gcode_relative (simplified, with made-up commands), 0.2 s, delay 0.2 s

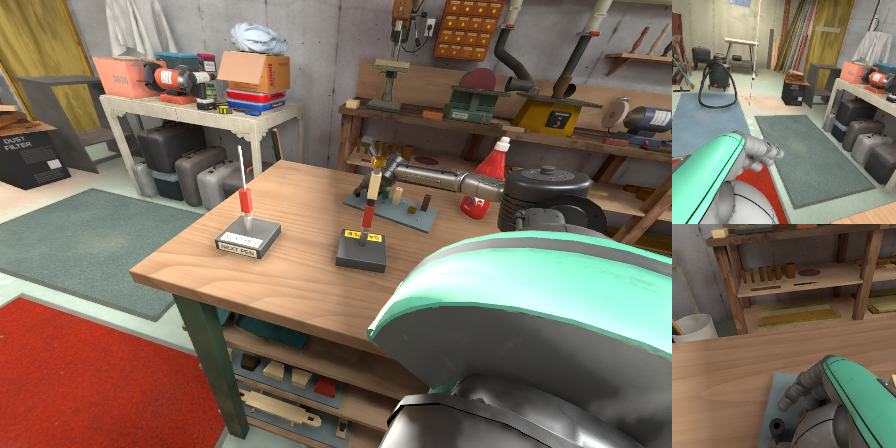R 490 -745 954, 64 1 -76, 1 -100 -1, 16, tips 15 26 125, 16 69 126, 6 43 74, -10 40 66, -21 39 59. L 448 54 1235, 38 -65 -66, -91 -38 -15, 96, tips 15 12 123, 21 -106 124, 4 -106 125, -13 -107 122, -28 -104 102. Base. Head -52 30. Camera 109 -71 1321, 47 -68 -56, -78 -62 9

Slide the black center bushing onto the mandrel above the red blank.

T1 G91 G1 X0.4 Y0.1 Z-3.0 A0.0 B0.0 C0.0 S15.9
